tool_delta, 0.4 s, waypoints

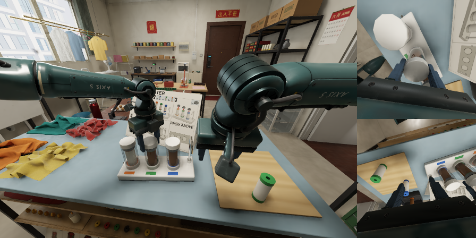R 96 229 229, 4 94 34, -99 0 11, 63. L -108 293 356, -1 100 0, 69 0 72, 55. Base. Head -5 28. Camera 432, 0 46 89, 100 0 0

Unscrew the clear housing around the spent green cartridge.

R500501500 L498498501500499417490 B501500500
